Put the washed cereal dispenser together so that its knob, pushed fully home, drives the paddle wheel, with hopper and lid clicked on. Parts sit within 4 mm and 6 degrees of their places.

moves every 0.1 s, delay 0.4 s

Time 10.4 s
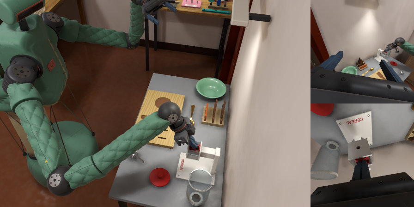C547 R545750422553584489523499597001e409756387 L518681568568517429427520435110e459779666

R499499501500500500512
hold
hold
hold
hold
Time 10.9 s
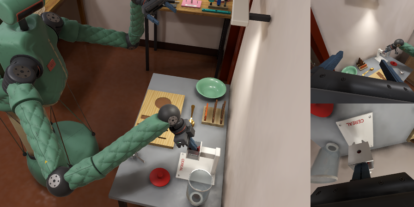C547 R545753422553584488523500597001e408756387 L517681569568517429427520435110e459779666

hold
R498486501
R497474502
R495464502501501500500
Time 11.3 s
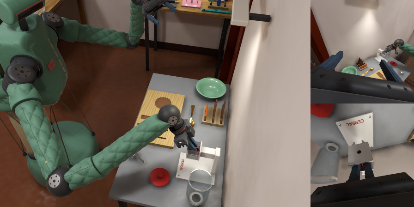C547 R545753422553584488523500597013e408757387 L518681569568517429427520435110e459779666

R493464503502504499540
R485476505507514497540
R476492508512525495540e495512500
R469505509517534492540e488521498
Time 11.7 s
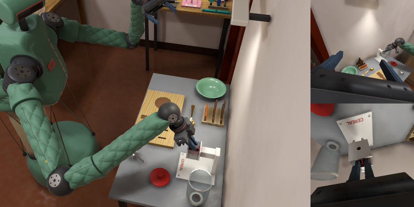C547 R545748422553584488523500597013e409755387 L518681568568517429427520435110e459779666

R466511510520539490525e485524498
R463513510521541489500e483525498
R463513511522541488500e484526500
R464513512522540487500e484528501
